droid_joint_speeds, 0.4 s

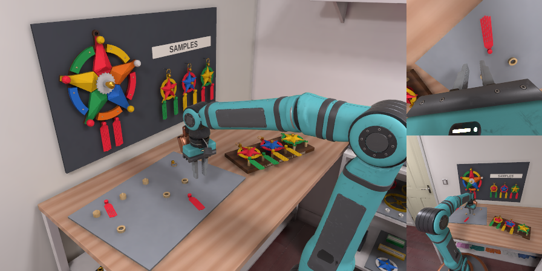R joints 19 -14 121 -1 74 15, 474 -148 91, 0 -1 -100, 56 83 -1, 26. Camera 85 719 708, 36 -82 -44, -92 -39 -1

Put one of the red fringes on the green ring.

[-0.18, 0.06, 0.10, 0.00, -0.17, 0.17, 0.76]
